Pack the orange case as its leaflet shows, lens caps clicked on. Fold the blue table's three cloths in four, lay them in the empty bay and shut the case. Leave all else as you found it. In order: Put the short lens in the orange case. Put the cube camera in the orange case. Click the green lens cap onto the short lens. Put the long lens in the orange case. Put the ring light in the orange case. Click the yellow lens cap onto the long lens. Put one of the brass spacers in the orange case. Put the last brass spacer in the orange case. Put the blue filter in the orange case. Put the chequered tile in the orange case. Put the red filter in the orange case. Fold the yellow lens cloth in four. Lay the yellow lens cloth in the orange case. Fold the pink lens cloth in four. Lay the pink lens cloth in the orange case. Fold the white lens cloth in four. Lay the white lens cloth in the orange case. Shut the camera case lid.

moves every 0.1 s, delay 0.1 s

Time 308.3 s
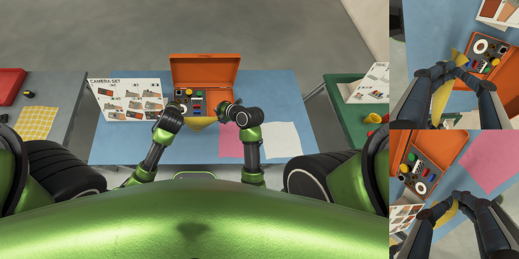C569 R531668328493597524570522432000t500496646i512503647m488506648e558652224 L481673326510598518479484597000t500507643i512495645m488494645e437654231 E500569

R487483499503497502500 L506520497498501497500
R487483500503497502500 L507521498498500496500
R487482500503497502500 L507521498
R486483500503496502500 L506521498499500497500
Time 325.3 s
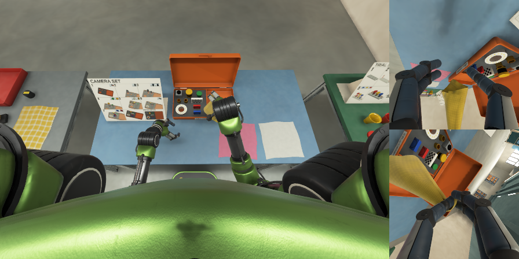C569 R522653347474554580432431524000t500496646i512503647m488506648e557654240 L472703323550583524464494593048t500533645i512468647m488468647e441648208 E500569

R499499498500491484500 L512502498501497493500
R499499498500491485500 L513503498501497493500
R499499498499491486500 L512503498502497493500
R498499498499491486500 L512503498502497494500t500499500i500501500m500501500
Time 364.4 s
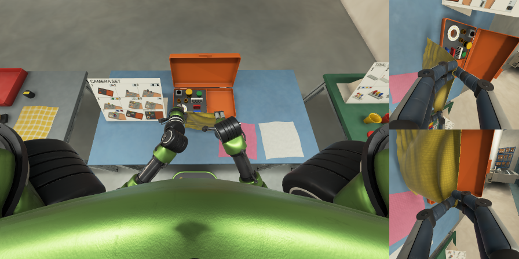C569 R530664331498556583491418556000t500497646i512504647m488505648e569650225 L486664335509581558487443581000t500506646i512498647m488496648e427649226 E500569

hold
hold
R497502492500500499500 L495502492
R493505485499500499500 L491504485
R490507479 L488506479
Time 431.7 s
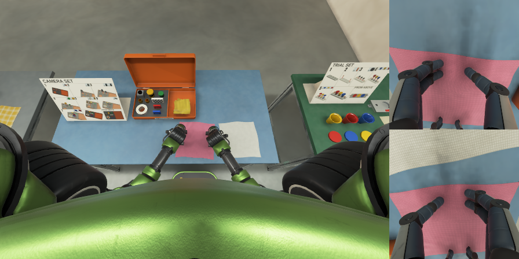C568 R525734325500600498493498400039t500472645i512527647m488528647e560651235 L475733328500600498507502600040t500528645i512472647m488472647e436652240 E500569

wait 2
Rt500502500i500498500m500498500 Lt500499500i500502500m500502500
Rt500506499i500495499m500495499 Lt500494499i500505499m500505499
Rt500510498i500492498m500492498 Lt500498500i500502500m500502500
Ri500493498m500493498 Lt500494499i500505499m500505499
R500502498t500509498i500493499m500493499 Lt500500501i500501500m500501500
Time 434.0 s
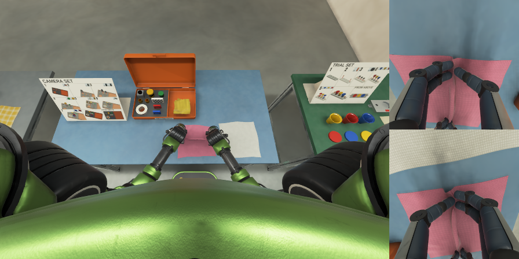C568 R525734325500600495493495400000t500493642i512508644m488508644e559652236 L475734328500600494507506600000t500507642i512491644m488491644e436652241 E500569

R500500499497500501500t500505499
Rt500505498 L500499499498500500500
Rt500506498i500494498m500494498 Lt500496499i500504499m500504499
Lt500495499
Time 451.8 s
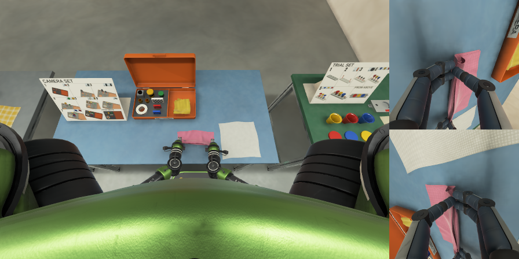C568 R524730315503588547494547412000t500494643i512506645m488506645e582646230 L474730318503588547506453588000t500505643i512493646m488493646e414646228 E500569

Rt500492502i500507501m500507501 Lt500509502i500494501m500494501
Rt500492502 Lt500509502i500494501m500494501
Rm500503501 Lt500505502
Rt500495501i500504501m500504501 Lt500505500i500496500m500496500
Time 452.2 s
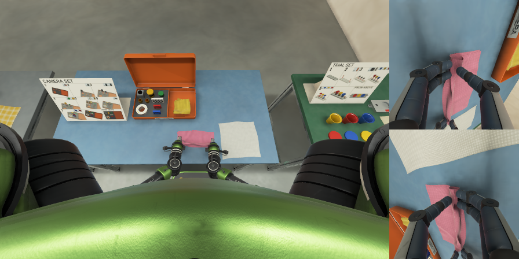C568 R524730315503588547494547412009t500486645i512513646m488513646e582646230 L474730318503588547506453588010t500514645i512487647m488487646e414646228 E500569

Lt500503500
Rt500498500
hold
Rt500497500i500503500m500503500 Lt500503500i500497500m500497500
L500499500
Rt500498500
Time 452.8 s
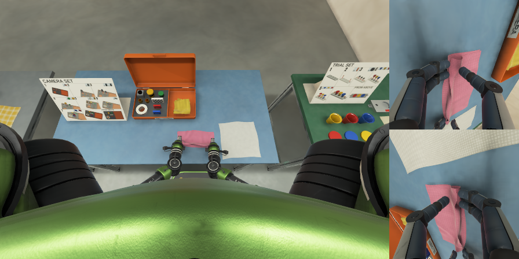C568 R524730315503588547494547412019t500481646i512517647m488517647e582646230 L474730318503588547506453588019t500519645i512483646m488483646e414646228 E500569

hold
Rt500498500i500502500m500502500 Lt500502500i500498500m500498500
R500499499
Lt500501500
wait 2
R500500500
R500500498497500500500 L500500498497500500500
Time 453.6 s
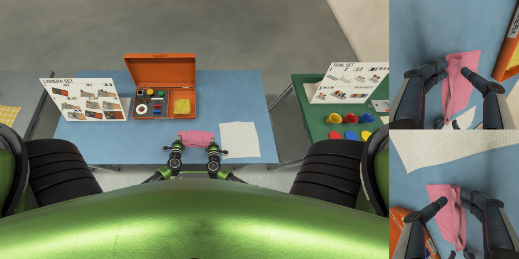C568 R524730315503588547494547412024t500479646i512520647m488520647e582646230 L474729318503588547506453588024t500521645i512480646m488480646e414646228 E500569

R500501495491500500500 L500501495492500501500
R500502491485500501500 L499502491486500501500
R499502489481500501500 L499502488481500502500
R499502487480500502500 L500501487479500501500
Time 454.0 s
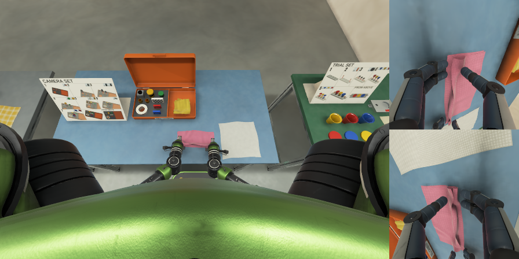C568 R524731313503592538493538408024t500479646i512520647m488520647e582646228 L474730316502592539506461592024t500521645i512480646m488480646e415646227 E500569

R498501486480500502500 L500500486479500501500
R498499485481500502500 L500499485481501501500
R498497485483500501500 L500498485483501501500
R498493486486499501500 L500494485486501501500
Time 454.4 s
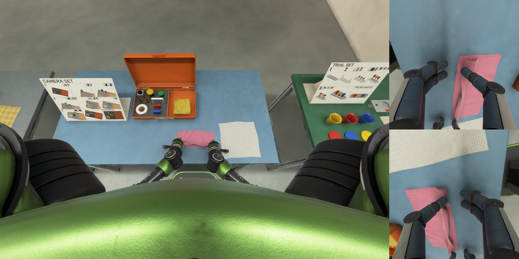C568 R524731308501598518493518402024t500479646i512520647m488520647e579646225 L473731312501598518507482598024t500521645i512480646m488480646e418646225 E500569

R498488487489499501500 L500488487489500500500
R499487489 L500486489493500500500
R499490493496500501500
R500495496
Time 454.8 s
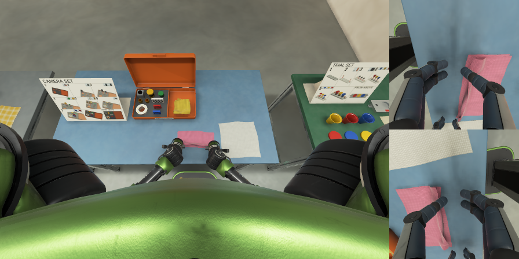C568 R523728304500600507493507400024t500479646i512520647m488520647e578645224 L473727307501600507507493600024t500521645i512480646m488480646e419646224 E500569

hold
L500499499499500500500
hold
hold
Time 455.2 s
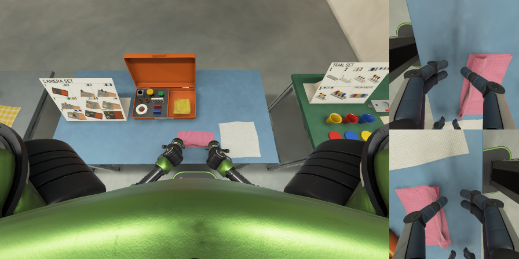C568 R523727303500600505493505400024t500479646i512520647m488520647e578645223 L473727307500600505507495600024t500521645i512480646m488480646e418646224 E500569

L500500500
hold
R501498500i500501500m500501500 L500499500500498500500i500499500m500499500
R503496500 L501496501500495500500
R505493500499501500500t500499500 L502494502500492500500t500501500i500499500
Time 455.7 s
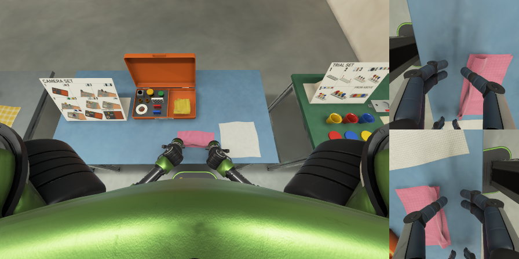C568 R524727303500600505493505400025t500479646i512520647m488520647e578645223 L473726307500600505505495600024t500521645i512480647m488480646e418646224 E500569

R506492500 L504493502500491500500
R507490500i500501500m500501500 L504493502500490500500i500499500m500499500
R508490500499501500500 L505493503500489500500
R509490501499502500500t500499500i500502500m500502500 L505493503499489499500t500501500i500499500m500499500
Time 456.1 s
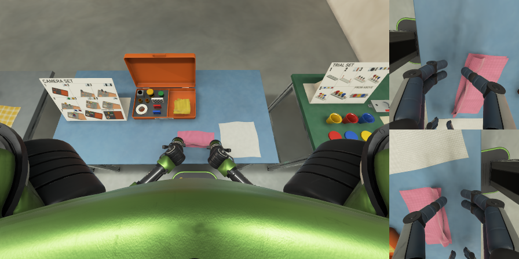C568 R525725304500600504492504400026t500478646i512521647m488521647e578645221 L474725308500600505496495600026t500522645i512479647m488479646e418647226 E500569

R510489501 L506493504499488499500m500499500
R511490502t500498500i500502500m500502500 L506494505499488499500t500501500i500499500m500499500
R512490502500502500500 L507495505499487500500t500501500m500499500
R514491504t500498500 L508496506499487500500t500502500i500498500m500498500
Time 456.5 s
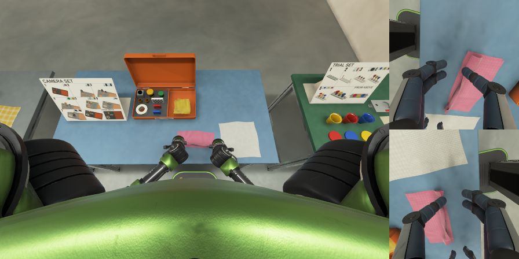C568 R529721304500600504490504401030t500476646i512523647m488523647e577643218 L476722309500600504482496598028t500523645i512478647m488478646e420648230 E500569

R515491505500502500500 L508497506499486500500
R516491506500502500500i500502500m500502500 L510498507499485500500t500502500i500497500m500497500
R517492507499502500500t500499500 L511499508499483500500i500498500m500498500
R518492509500502500500t500499500 L513499510499482500500t500503500i500497500m500497500
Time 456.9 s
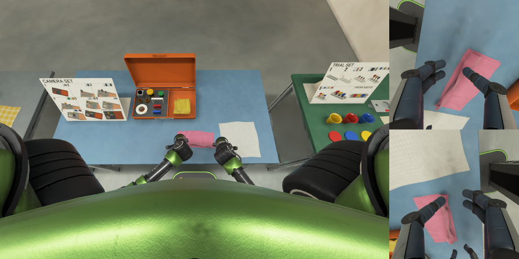C568 R534718306500600503488503401033t500475646i512524647m488525647e573643214 L479722311500600503467497594033t500525645i512475647m488475646e424650234 E500569

R518493511500502500500t500499500 L514500512499480500500
R518493513500502500500t500498500i500501500m500501500 L516500514499479500500t500503500i500497500m500497500
R518494513500502499500 L517499516499478500500
R518495514i500502500m500502500 L518499516498477500500t500503500i500497500m500497500
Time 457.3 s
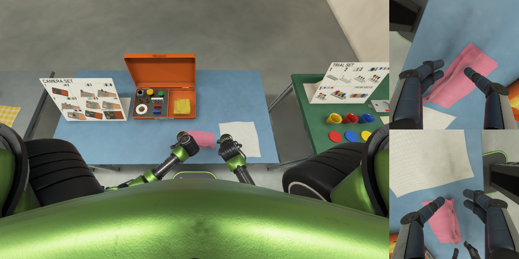C568 R539716310499600503486503401036t500473646i512525647m488526647e567643212 L484722315500600502447498585039t500529645i512472647m488473647e431652242 E500569

R517496513501502499500 L518499516498476500500
R516497513i500501499 L517500515498475500500t500503500i500497500m500497500
R515497513 L516500514499475500500
R513498512500501500500t500499500i500501500 L515500513499475500500
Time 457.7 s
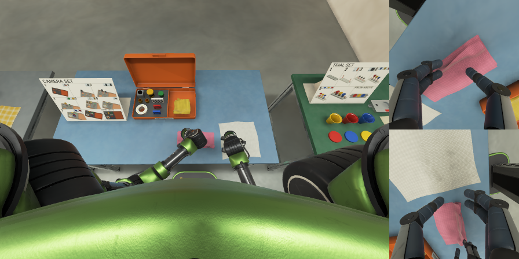C568 R544715313500600503484503401037t500472646i512527647m488527647e563644212 L489722319500600500429500570044t500531645i512470647m488470647e438653248 E500569

R512498511500501500500i500501500 L513501512500475500500
R511499510500501500500i500501500m500501499 L512503512500475500500
R510499510 L512505511500476500500
R508499508500501500500 L512506511500477500500
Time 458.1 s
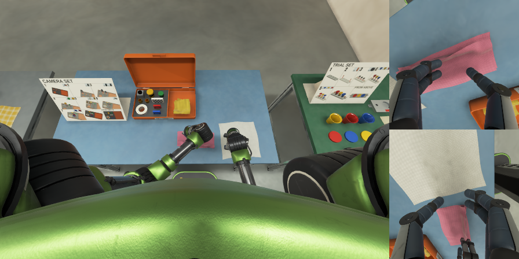C568 R548715317500600503483503401039t500471646i512528647m488528646e557645214 L493723324500600500411500546046t500532645i512469647m488469647e448653257 E500569

R505499505 L511508510500479500500
L510509509500480500500
L508509508500482500500
L507509506500484500500
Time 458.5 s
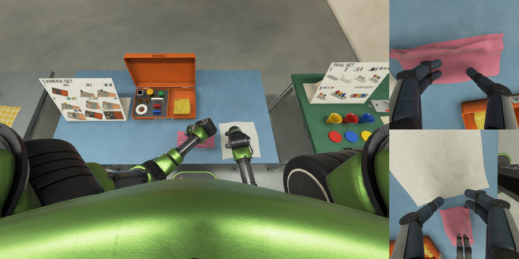C568 R550715319500600503483503402039t500471646i512528647m488528646e556646215 L497726327500600500403500525046t500532645i512469647m488469647e454651263 E500569

L505509505500487500500
L504509503500489500500
L502509502500492500500
L501509501500494500500
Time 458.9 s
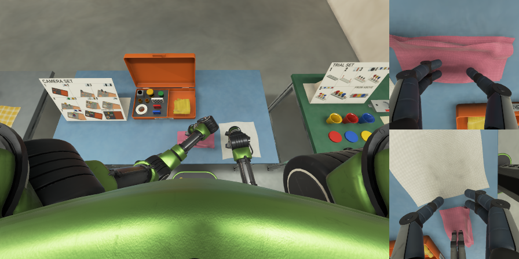C568 R550715319500600503483503402039t500471646i512528647m488528646e556646215 L498729328500600500401500512046t500532645i512469647m488469647e458650267 E500569

L501508500500496499500
L501508500
L500508500500498499500
L500509500
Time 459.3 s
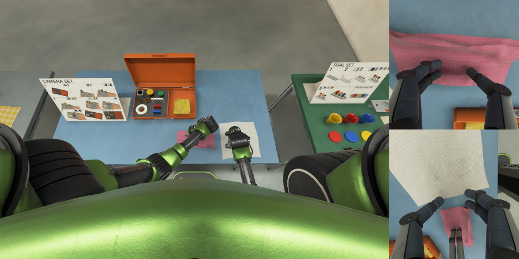C568 R550715319500600503483503402039t500471646i512528647m488528646e556646215 L499731329500600500400500508046t500532645i512469647m488469647e458650268 E500569

L499509499
L500507499500499499500
L499504499
hold
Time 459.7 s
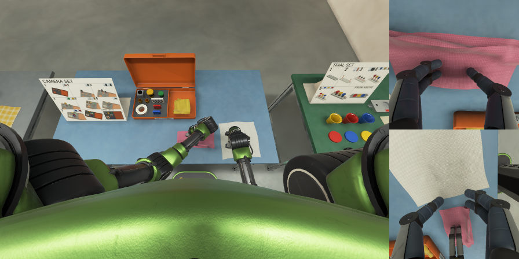C568 R550715319500600503483503402039t500471646i512528647m488528646e556646215 L499733329501600500400501507046t500532645i512469647m488469647e459650269 E500569

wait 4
R499499500
hold
hold
R499499499 Lt500498500i500502500m500502500
Lt500493499i500506499m500506499
Lt500488497i500510498m500510498
Lt500487497i500510498m500510498
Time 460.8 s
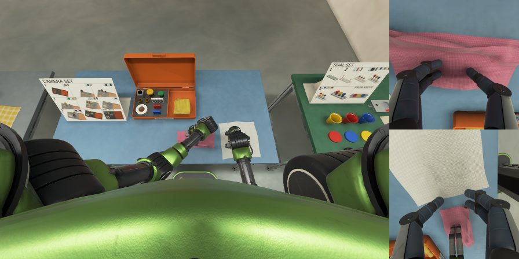C568 R550715319500600503483503402039t500471646i512528647m488528646e556646215 L499734329501600500400501507043t500530645i512471646m488471646e459650269 E500569

Lt500490498i500509499m500508499
Lt500496500i500505500
Lt500499501
Lt500501502m500501501
